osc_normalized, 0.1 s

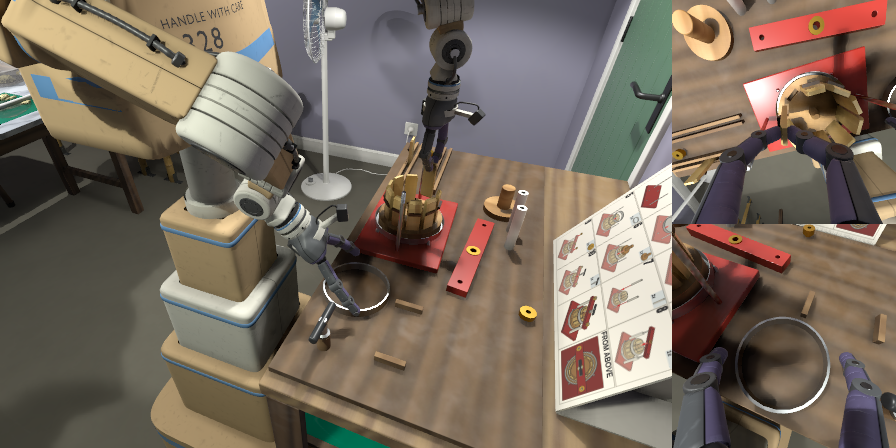R 357 -89 870, 61 21 -77, 32 -95 0, 126, tips 0 -75 146, 0 74 147. L 433 190 977, 0 1 -100, -27 -96 -1, 2, tips 0 9 145, 0 -9 146. Base. Camera 516 -590 1394, -29 74 -61, 93 36 0

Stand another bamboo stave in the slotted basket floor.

[0.000, 0.000, 0.000, 0.000, 0.000, 0.000, -1.00, 0.000, 0.000, 0.000, 0.000, 0.000, 0.000, -0.002, -0.005, -0.030, -0.002, -0.005, -0.021, 1.00, 0.000, 0.000, 0.000, 0.000, 0.000, 0.000, 0.000, 0.000, 0.000]
